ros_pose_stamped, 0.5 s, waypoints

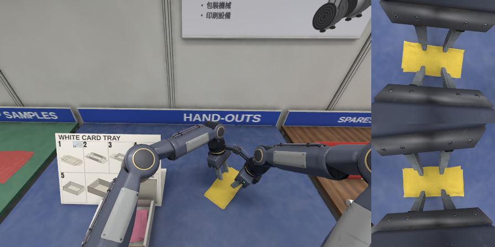R 494 -216 873, 22 24 -94, 77 -63 2, 40. L 535 -166 872, -21 -26 -94, -77 64 -1, 40. Base. Camera 61 -1 1511, 80 0 -61, 0 -100 0
right_pose: {position: {x: 0.4940, y: -0.2160, z: 0.8728}, orientation: {x: -0.890, y: -0.424, z: -0.155, w: 0.064}}
right_gripper: {position: 0.0400}
left_pose: {position: {x: 0.5346, y: -0.1663, z: 0.8718}, orientation: {x: 0.420, y: -0.892, z: 0.076, w: 0.151}}
left_gripper: {position: 0.0400}
base: {forward: 0.0000, left: 0.0000, turn_left: 0.000}

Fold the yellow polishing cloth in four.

right_pose: {position: {x: 0.4967, y: -0.2120, z: 0.8181}, orientation: {x: -0.904, y: -0.390, z: -0.161, w: 0.071}}
left_pose: {position: {x: 0.5386, y: -0.1668, z: 0.8165}, orientation: {x: 0.392, y: -0.904, z: 0.067, w: 0.158}}
